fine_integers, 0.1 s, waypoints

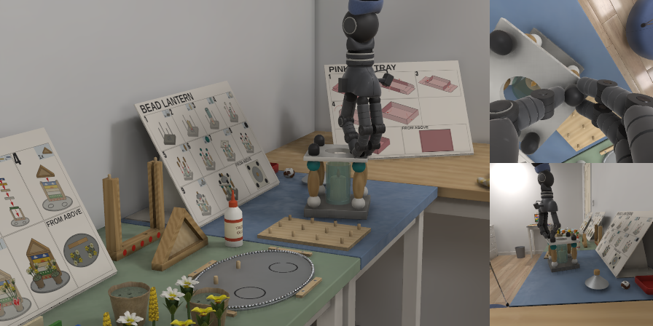R 497 -555 164, 0 0 -100, -41 91 0, 12, tips 0 -18 176, 15 16 177, -15 16 178. Base. Camera 729 1198 538, 1 -97 -23, -100 -1 -2
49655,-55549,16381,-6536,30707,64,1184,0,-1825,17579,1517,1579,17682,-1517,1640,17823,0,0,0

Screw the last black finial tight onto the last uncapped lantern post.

49516,-55517,16176,372,31483,57,0,0,708,16378,1517,-78,16995,-1517,-565,16921,1,3,4
